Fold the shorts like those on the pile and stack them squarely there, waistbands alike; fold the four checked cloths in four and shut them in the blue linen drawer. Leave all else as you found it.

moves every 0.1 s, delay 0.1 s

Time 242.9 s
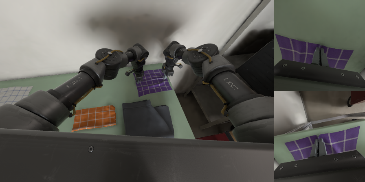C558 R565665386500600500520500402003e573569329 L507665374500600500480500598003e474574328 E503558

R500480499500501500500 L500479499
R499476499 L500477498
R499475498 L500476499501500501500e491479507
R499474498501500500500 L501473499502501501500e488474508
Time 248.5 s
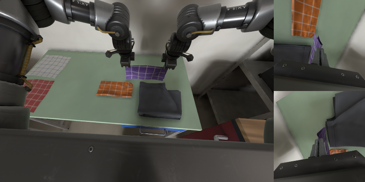C558 R549612363502595531493531405003e603525323 L491612367503595531507469595003e437522337 E503558

B442498542
B449498537
L502500501 B458499532
B468499524
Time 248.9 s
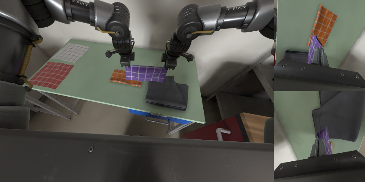C558 R549612363502595532493532405003e602525323 L491612367503595531507468595003e437522337 E503558

R501501502 B479499515
R502502502 L502502503 B490500507
hold
hold
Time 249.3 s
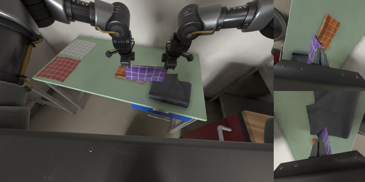C558 R550612363502595532493532405003e601525322 L491612367503595531507468595003e435522333 E503558

hold
hold
R499498498500500500500
hold
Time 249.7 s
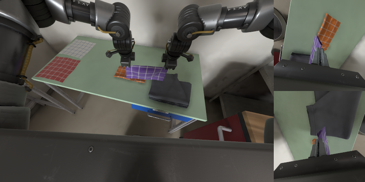C558 R550612363502595531493531405003e601525321 L491612367503595531507469595003e435522333 E503558

hold
hold
hold
hold
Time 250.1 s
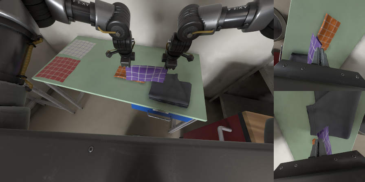C558 R550612363502595531493531405003e601525321 L491612367503595531507469595003e435522332 E503558

hold
hold
hold
hold
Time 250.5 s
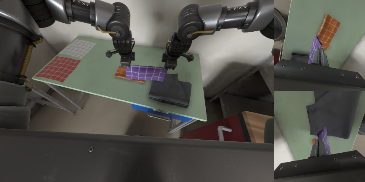C558 R550612363502595531493531405003e601525321 L491612367503595531507469595003e435522332 E503558

hold
hold
hold
hold
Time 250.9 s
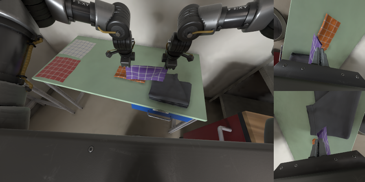C558 R550612363502595531493531405003e601525321 L491612367503595531507469595003e435522333 E503558

hold
hold
hold
hold
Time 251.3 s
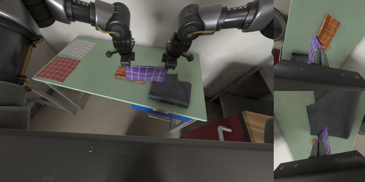C558 R550612363502595531493531405003e601525321 L491612367503595531507469595003e435522332 E503558

hold
hold
hold
hold
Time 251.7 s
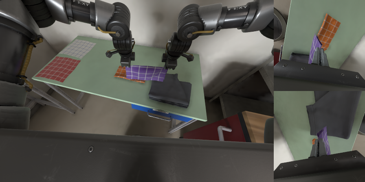C558 R550612363502595531493531405003e601525321 L491612367503595531507469595003e435522332 E503558

hold
hold
hold
hold
